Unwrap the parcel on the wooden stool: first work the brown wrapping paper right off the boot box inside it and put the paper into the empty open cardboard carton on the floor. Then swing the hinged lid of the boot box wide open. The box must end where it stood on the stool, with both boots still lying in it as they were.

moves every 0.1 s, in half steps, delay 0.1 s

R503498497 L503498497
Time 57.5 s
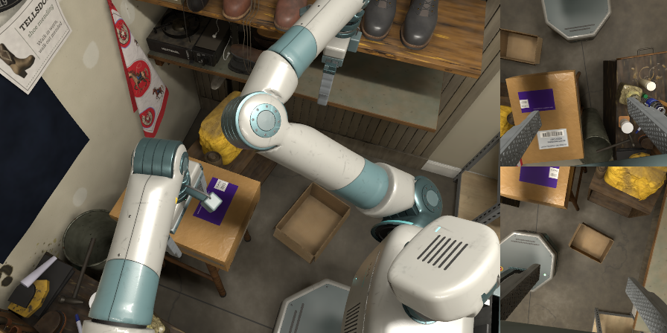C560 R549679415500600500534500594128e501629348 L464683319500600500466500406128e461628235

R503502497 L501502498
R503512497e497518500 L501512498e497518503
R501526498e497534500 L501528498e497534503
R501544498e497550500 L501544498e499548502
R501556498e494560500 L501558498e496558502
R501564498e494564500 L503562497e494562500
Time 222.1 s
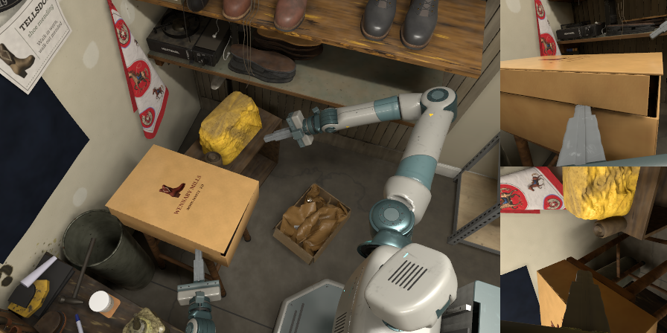C560 R509785446416553511542578454000e644720426 L451793339487524596599500513000e460774189

R492406485506510508500 L511432523e479478527
R492412485506508508500 L513436527e478476531
R495428488505508507500 L511448523e481480528
R497446492 L508468512e488488519
R498466493 Le495494509
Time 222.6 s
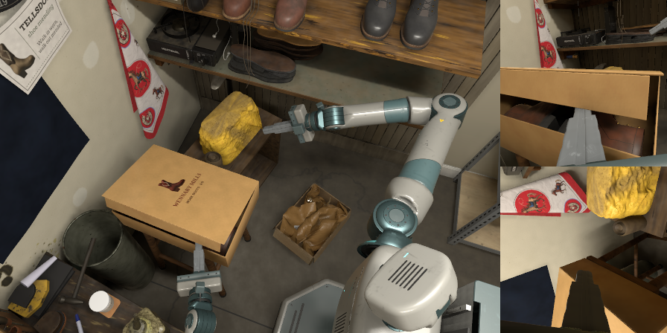C560 R508771445414549517537581454000e649723423 L453783344487524596599500513000e456770194

R497480495 L503492500
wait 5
L501498498
hold
L500498500
hold
hold
L501498498
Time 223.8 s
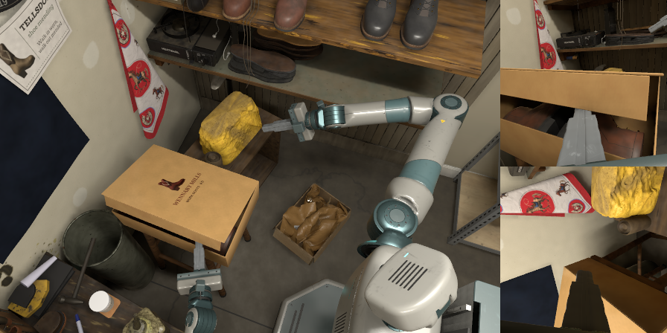C560 R507769444414548518536581454000e649722423 L453782344487524596599500513000e456770195

hold
L503496500
L505488507502500501500
L508474518
L512454535504498501500
L517434550
L523422565504498501500
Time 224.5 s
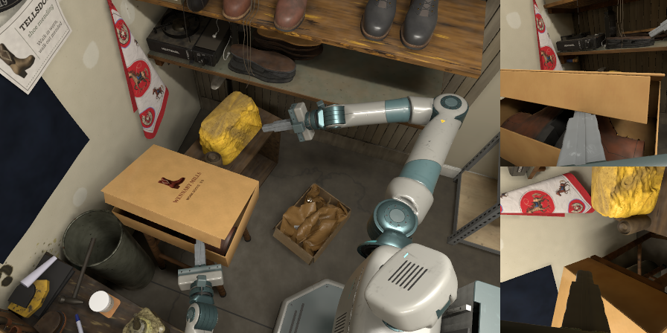C560 R507769444414548518536581454000e649722423 L455775350487522597599500514000e454770200

L526416576504498501500
L530414587
L531410591503498500500e481476616
L536410598503498500500
L539410604503498500500
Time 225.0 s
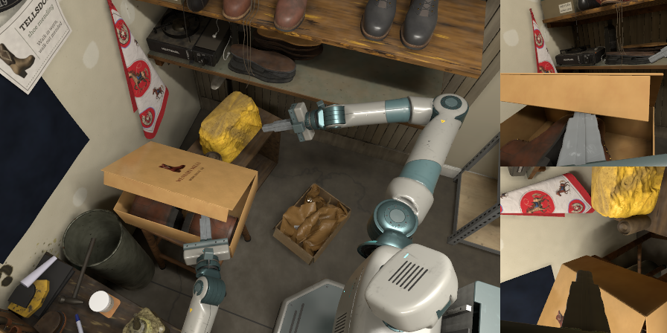C560 R507769444414548518536581454000e649722423 L460758366486520597599500515000e450765220

L540418609504496501500
L543428615
L544434616e519478639
R501496496502500501500 L547442619504498501500e529476643
L548454622504498501500e537482636
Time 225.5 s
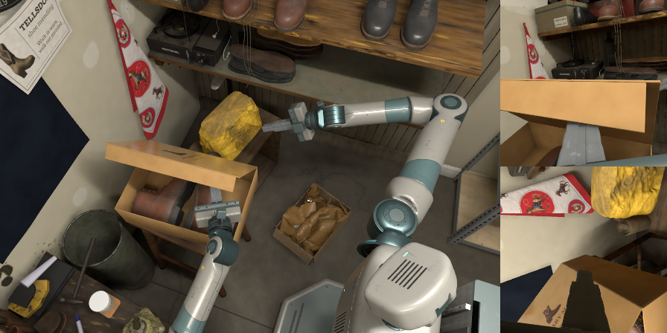C560 R507769444414548518536581454000e649723423 L469744390484518597599500516000e451759249

L548468622e546484633
L547482619504498501500
L546496615
L544510611503498500500
L542518604503498500500
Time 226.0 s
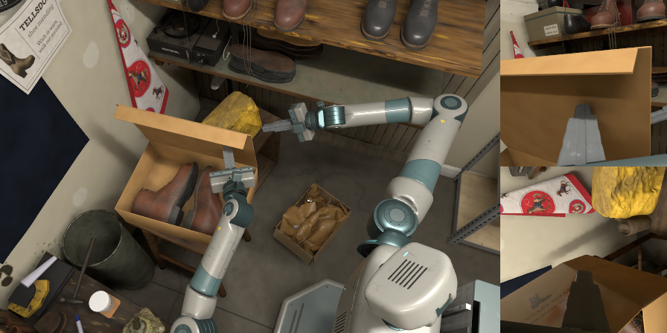C560 R507769444414548518536581454000e649723423 L478741415483516597599500517000e462756274

L537526594e566518585
L534530583504498501500e566522574
L527532569e561524561
L524534558
L520534553502498501500
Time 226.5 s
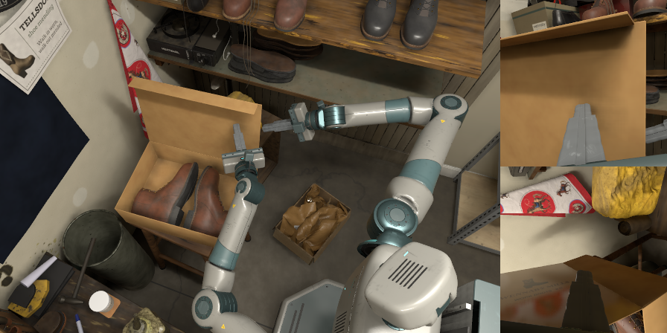C560 R507769444414548518536581454000e649723423 L485748434482514597598500518000e474760288

L520532547
L517526539
L512518526
L507510514
hold
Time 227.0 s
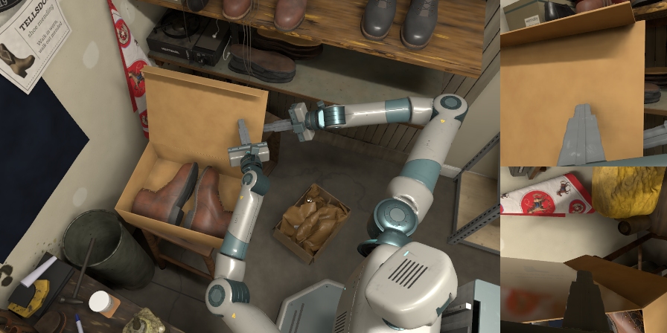C560 R507769444414548518536581454000e649723423 L487753441481514597598500519000e481762294

hold
hold
hold
L503498497
R495502506 L498508499500502500500
R490508515 L494520500500504500500
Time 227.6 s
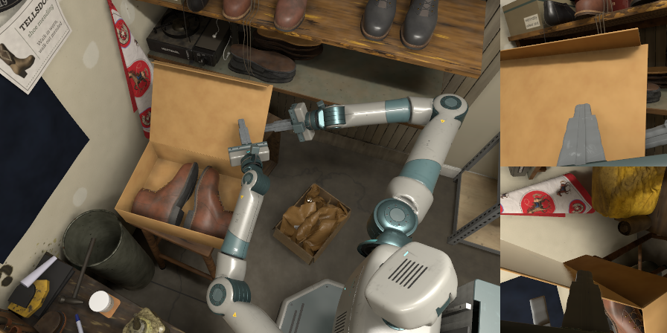C560 R507769444414548518536581454000e649723423 L487753441481514597598500519000e481762294

R482518527 L489534501500506500500
R478522531 L487540502500508500500
R477524536 L487544502500510500500
R474522536 L487542502498510499500
R475522537 L489538504497508500500
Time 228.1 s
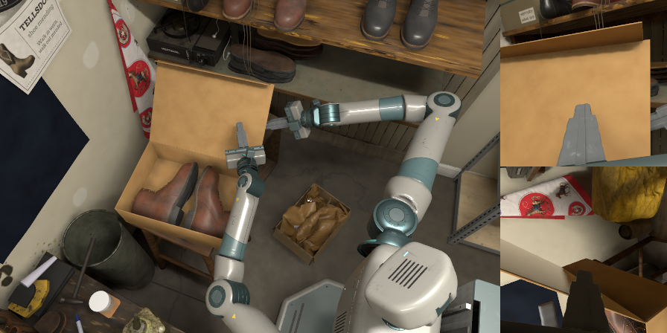C560 R503774450414548518536581454000e643723426 L485761442486514598599500514000e480763292

R477522536 L493532505499506502500
R485520532 L498528506500506500500
R493514529 L502524507
R502510525 L503522508500504500500
R504506522 L506520508
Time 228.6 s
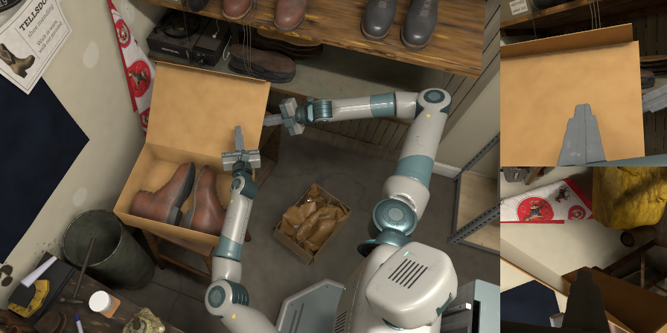C560 R500778458414548518536581454000e638722429 L484768444490514598600500510000e480763293

R504502514 L505520507497502500500
L505520507498502499500
L503518505500502500500
L503516505500502500500
L503510503
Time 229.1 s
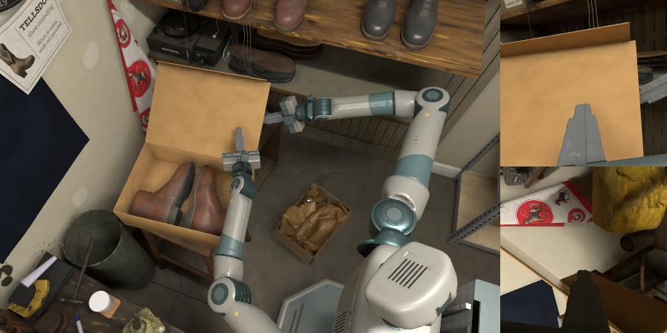C560 R501779460414548518536581454000e638722429 L484773446492515599600500508000e482764294

hold
hold
hold
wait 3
R500498494
R501498493
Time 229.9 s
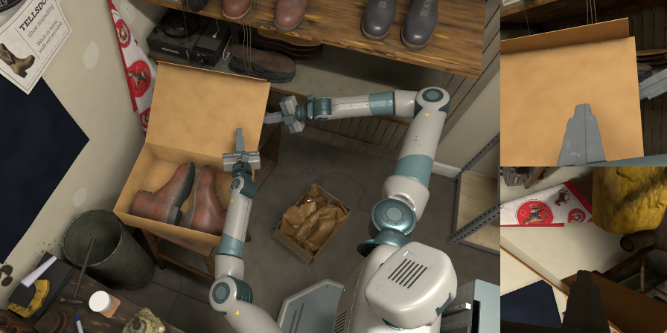C560 R501779460414548518536581454000e638722429 L485774446492515599600500508000e482764295

hold
hold
hold
R503506500 L498494487498498499500
R505516504 L496490475496496499500e486502488
R506528508 L490484451491492495500e468500469
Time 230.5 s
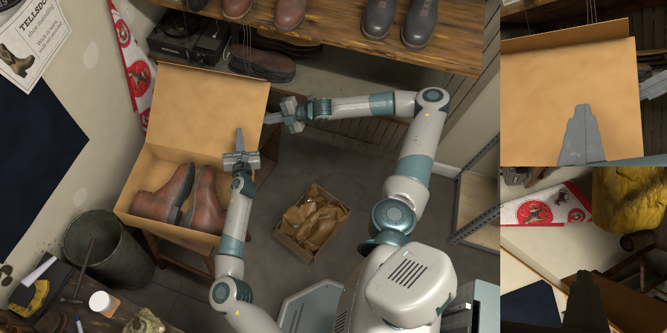C560 R501780460414548518536581454000e638722429 L484773445492516598600500508000e481764293

R506536511 L484482430487488494500e455496458
R505538512 L477478408482484490500e444490446
R506542511 L475480395478480489500e443484444
R505542510 L471488387472478486500e446480447
R505544510 L471500387469474484500e453478453
